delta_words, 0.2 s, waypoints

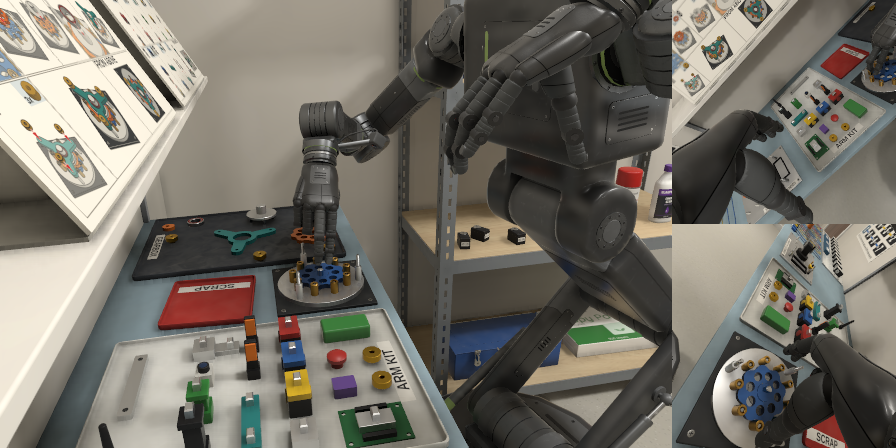R -36 370 822, -10 100 0, 1 0 -100, 96, tips 15 -12 123, 24 106 124, 6 105 125, -10 40 66, -22 40 59. L 172 133 488, 1 100 0, 100 -1 -3, 96, tips 15 12 123, 21 -106 124, 4 -106 125, -13 -107 122, -28 -104 102. Base. Camera 1185, -2 38 93, 100 4 0

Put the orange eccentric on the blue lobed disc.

R left 29 up 7 away 22 close 19t500514501i500486501m500485500r500500500l500500500 L right 0 tipaway 0 B500500500
